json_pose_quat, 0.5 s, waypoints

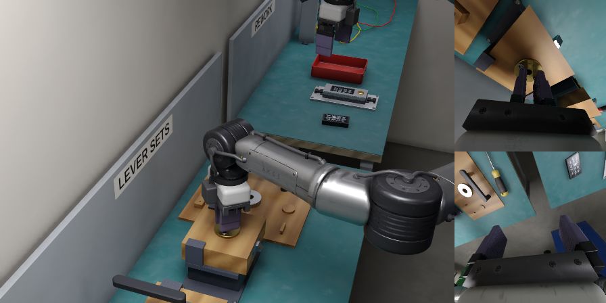R 516 37 313, 0 0 -100, 0 -100 0, 94. L 477 552 129, 0 0 -100, -79 61 0, 16. Camera -11 1336 861, 45 -72 -53, -84 -55 3
{"right": {"position": [0.516, 0.037, 0.313], "rotation": [0.000, -1.000, 0.000, 0.000], "gripper": 0.094}, "left": {"position": [0.477, 0.552, 0.129], "rotation": [0.001, -0.442, 0.897, -0.001], "gripper": 0.016}}

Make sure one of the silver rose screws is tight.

{"right": {"position": [0.516, 0.038, 0.313]}, "left": {"position": [0.482, 0.532, 0.128], "rotation": [0.002, -0.776, 0.630, 0.000]}}
